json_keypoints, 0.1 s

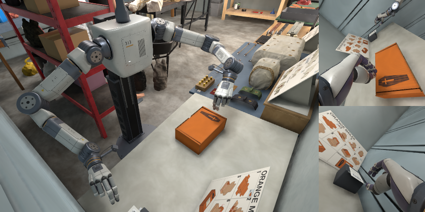R 568 -500 898, 79 -21 -58, 59 -1 81, 26, tips 15 26 124, 23 67 126, 6 68 126, -10 40 66, -22 39 60. L 590 120 943, 6 -20 -98, -26 94 -21, 0, tips 15 -42 124, 24 -50 125, 6 -51 125, -9 -41 60, -21 -40 54. Base. Camera 901 -546 1555, -57 51 -65, 70 72 -5
{"right": {"points": [473.8, -473.8, 967.0, 554.8, -499.4, 879.1, 582.1, -499.8, 916.7], "thumb": [15.1, 26.1, 124.3], "index": [23.4, 67.5, 125.8], "middle": [6.3, 67.6, 125.5], "ring": [-9.7, 40.5, 66.2], "little": [-21.5, 39.3, 59.7]}, "left": {"points": [582.4, 144.5, 1060.6, 587.0, 129.9, 941.2, 592.2, 111.0, 945.4], "thumb": [14.9, -41.8, 124.1], "index": [23.6, -50.2, 125.2], "middle": [6.4, -50.8, 125.2], "ring": [-9.5, -40.9, 60.0], "little": [-21.2, -40.1, 54.5]}, "base": [0.0, 0.0, 0.000]}

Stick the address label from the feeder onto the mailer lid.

{"right": {"points": [503.8, -471.1, 929.7, 590.4, -495.9, 847.1, 615.3, -496.1, 886.3], "thumb": [15.4, 26.7, 124.8], "index": [24.2, 67.1, 126.1], "middle": [6.3, 67.7, 125.6], "ring": [-9.7, 40.5, 66.3], "little": [-21.4, 39.3, 59.8]}, "left": {"points": [583.2, 144.1, 1060.2, 587.7, 129.4, 940.8, 592.9, 110.6, 945.0], "thumb": [15.0, -45.6, 122.9], "index": [22.8, -47.8, 124.3], "middle": [6.3, -49.3, 124.6], "ring": [-9.6, -41.1, 59.9], "little": [-20.4, -40.5, 55.3]}, "base": [-0.1, 0.0, 0.000]}
